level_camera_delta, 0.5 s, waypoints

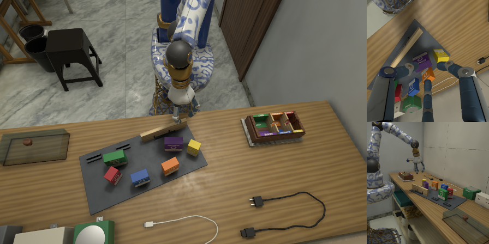R 35 630 393, 9 98 -20, 58 -22 -78, 44, tips 0 -30 146, 26 15 146, -26 15 146. Base. Camera 1610, 5 87 50, 100 -6 0

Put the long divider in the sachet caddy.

R419554500523523507500t500500500i500500500m500500500 B500500500
